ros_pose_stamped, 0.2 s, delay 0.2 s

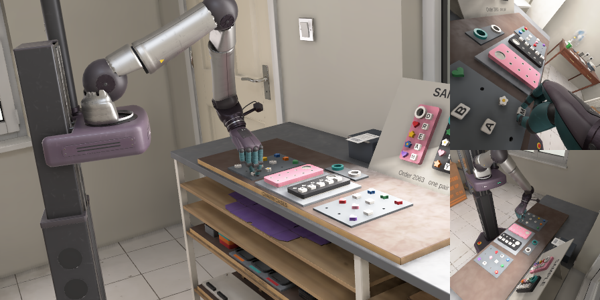R 454 118 39, 0 -1 -100, 34 -94 1, 5, tips 15 32 124, 15 61 126, 7 44 68, -10 40 59, -21 39 54. Base. Camera 145 -1604 639, 12 95 -29, 98 -16 -10
pose: {position: {x: 0.4541, y: 0.1183, z: 0.0391}, orientation: {x: 0.985, y: 0.172, z: 0.002, w: 0.004}}
gripper: {position: 0.0051}
thumb: {thumb_x: 0.0151, thumb_y: 0.0321, thumb_z: 0.1244}
index: {index_x: 0.0154, index_y: 0.0605, index_z: 0.1258}
middle: {middle_x: 0.0067, middle_y: 0.0440, middle_z: 0.0676}
ring: {ring_x: -0.0097, ring_y: 0.0398, ring_z: 0.0594}
little: {little_x: -0.0211, little_y: 0.0393, little_z: 0.0541}
base: {forward: 0.0000, left: 0.0000, turn_left: 0.000}

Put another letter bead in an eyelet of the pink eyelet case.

pose: {position: {x: 0.4539, y: 0.1189, z: 0.0463}, orientation: {x: 0.985, y: 0.172, z: 0.001, w: 0.002}}
gripper: {position: 0.0000}
thumb: {thumb_x: 0.0160, thumb_y: 0.0413, thumb_z: 0.1215}
index: {index_x: 0.0165, index_y: 0.0513, index_z: 0.1233}
middle: {middle_x: 0.0068, middle_y: 0.0440, middle_z: 0.0632}
ring: {ring_x: -0.0097, ring_y: 0.0410, ring_z: 0.0562}
little: {little_x: -0.0211, little_y: 0.0403, little_z: 0.0521}
base: {forward: 0.0001, left: 0.0000, turn_left: 0.000}
